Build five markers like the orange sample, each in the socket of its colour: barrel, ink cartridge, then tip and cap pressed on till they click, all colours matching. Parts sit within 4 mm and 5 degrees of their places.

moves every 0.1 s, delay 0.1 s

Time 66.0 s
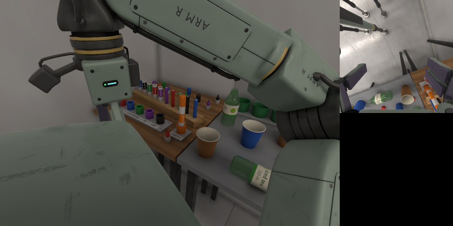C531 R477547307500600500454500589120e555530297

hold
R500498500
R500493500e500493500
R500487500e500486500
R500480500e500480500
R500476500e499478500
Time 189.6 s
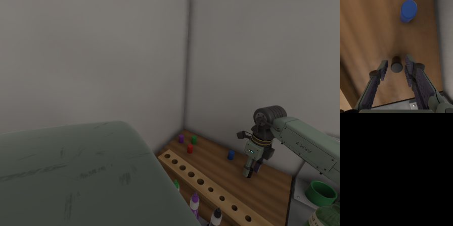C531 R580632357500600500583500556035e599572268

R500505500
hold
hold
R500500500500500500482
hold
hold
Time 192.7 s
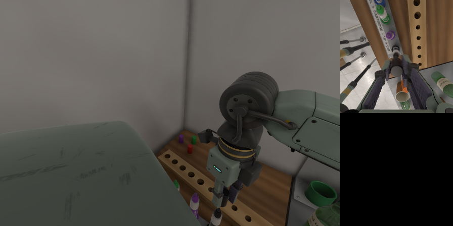C531 R530588304501600501583499556023e597544245

hold
hold
hold
R500509501
R500518501
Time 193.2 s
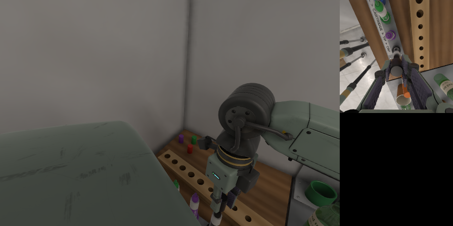C531 R530591303500600500583500556023e597545245

R500522500
R500520499
R500517500
R500514500
R500513499
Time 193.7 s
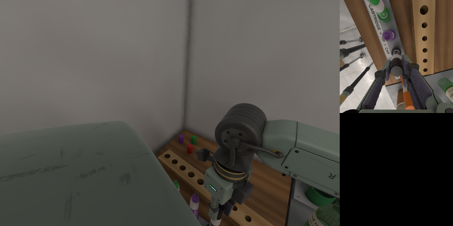C531 R530601304500600500583500556023e599548245

R501515500
R501515500
R501513500
R501505500
R501500500
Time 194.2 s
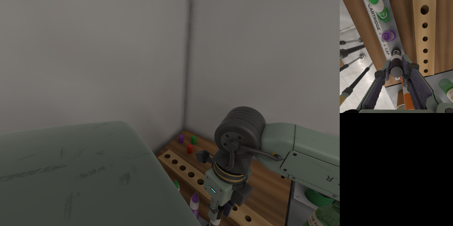C531 R530602304500600500583500556023e599549246

R501499500
hold
hold
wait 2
R500499500
hold
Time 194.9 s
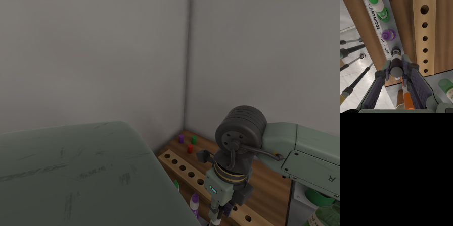C531 R530602304500600500583500556023e599548245

hold
hold
R500500500500500500516
hold
hold
hold
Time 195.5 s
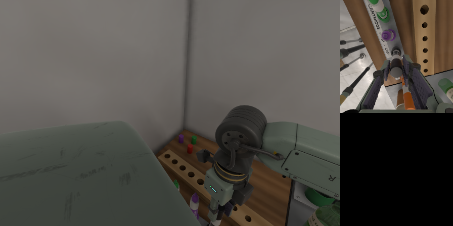C531 R530601304500600500583500556035e599548245

hold
hold
R500494500
R500483500
R500469501e496491501
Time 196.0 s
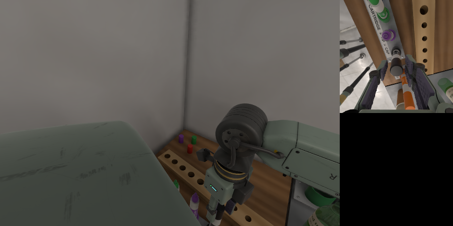C531 R530600304500600500583500556039e598548245

R501457502e493486502
R506461512e493487506
R514477529e495493514
R521497542e497502521
R523511545
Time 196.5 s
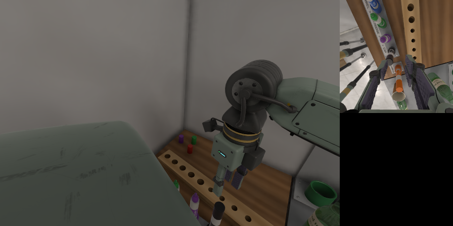C531 R534583312500600500583500556039e596543248

R522518543
R523521544
R522522544
R522523544
R522523544
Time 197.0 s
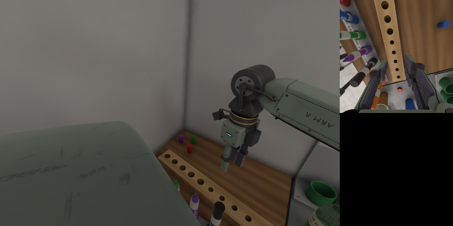C531 R548594337499600499583501556039e595549262

R522522543
R522522544
R521523543
R521523543
R522523544
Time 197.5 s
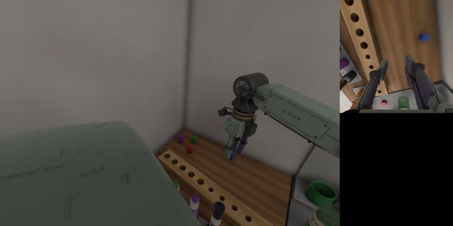C531 R558604358499600499583501556039e592555274

R522523544
R522523543
R518524536
R511525523
R506520511
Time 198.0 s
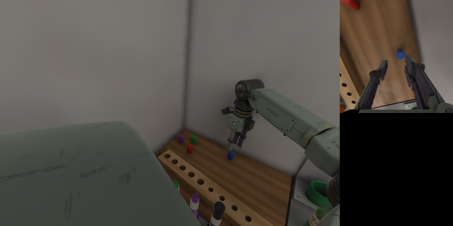C531 R569616378499600499583501556039e585563289

R502511505
hold
R500500500
hold
R500505500
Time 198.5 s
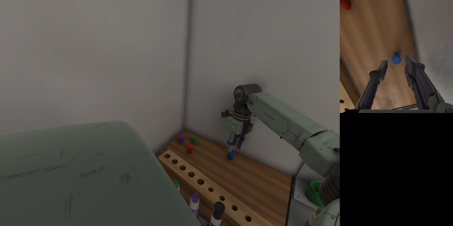C531 R570620380500600500583500556039e584566291

R500514500
R500523500
R500526500
R499522499500500500493
R500515500
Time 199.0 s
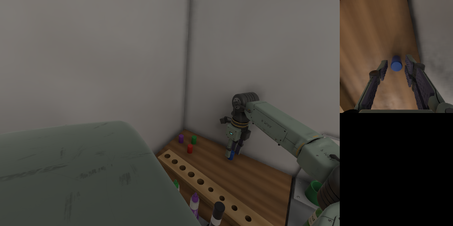C531 R569630380500600500583500556039e585570291

R500508500
hold
hold
R500499500500500500482
hold
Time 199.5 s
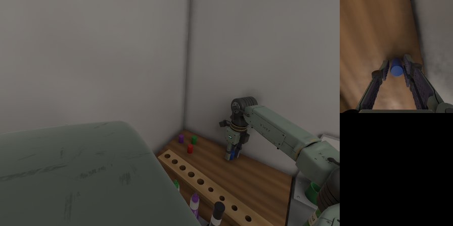C531 R569633380500600500583500556031e586572291

hold
hold
hold
hold
R500499500
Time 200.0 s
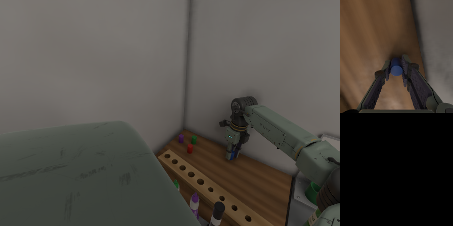C531 R569633380500600500583500556023e585572291

R497490498
R491480494
R478474487
R467473480
R461473476
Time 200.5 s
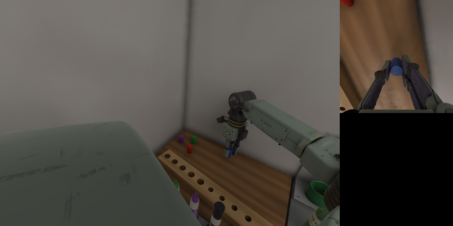C531 R563624376500600501583499556023e586568289

R461474475
R460475476
R460475476
R461475476e497488499
R461475476
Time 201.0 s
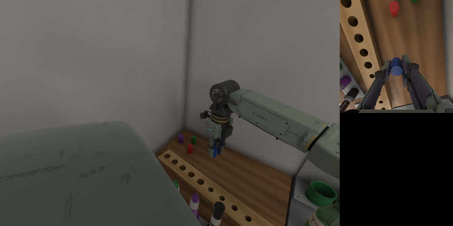C531 R542610364501600501583499556023e587558285

R460474476
R460474476
R460474476
R460475476
R460475476
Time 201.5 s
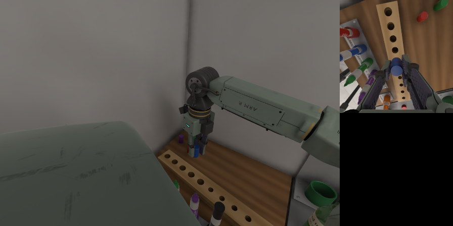C531 R521597351501600501583499556023e583550286

R460474476
R460474476e483485509
R461477476e484497516
R461489477e485502517
R466504480e486499513
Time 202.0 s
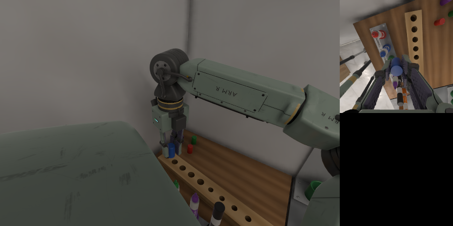C531 R499584338500600501583499556023e575542290

R479516487e493503508
R492521495
R500516500
R501507501
hold
